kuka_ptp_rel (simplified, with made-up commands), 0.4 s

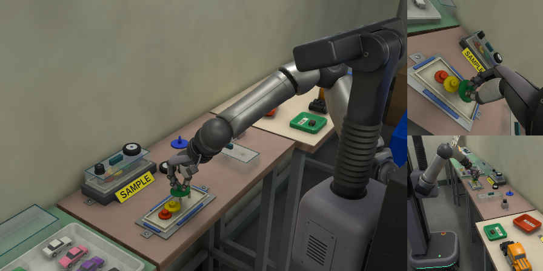R joints 146 6 60 110 -80 -51 86, 423 122 68, 0 0 -100, 98 21 0, 7, tips 13 28 104, 20 47 105, 5 48 105, -8 36 47. Torso joints 547. Base. Camera -283 669 712, 65 -58 -49, -66 -75 1

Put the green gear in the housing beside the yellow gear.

PTP_REL {A1 -0.08, A2 0.03, A3 -0.25, A4 0.08, A5 -0.22, A6 0.23, A7 0.08}
GRIP(0.0)
